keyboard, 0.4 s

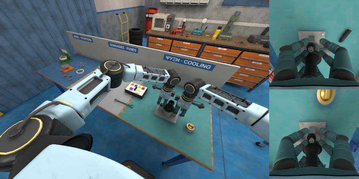R 282 516 303, 1 100 0, -49 0 -87, 26, tips 19 -21 131, 19 21 131, -19 20 131, -19 -25 132. L 192 516 374, -1 100 1, 49 0 87, 26, tips 19 21 131, 19 -21 131, -19 -24 132, -19 21 131. Base. Head 29 46. Camera 1492, 0 72 69, 100 0 0

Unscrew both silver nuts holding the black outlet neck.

R> d7 r1 s6 ring 0 1 0 L> a13 r1 w8
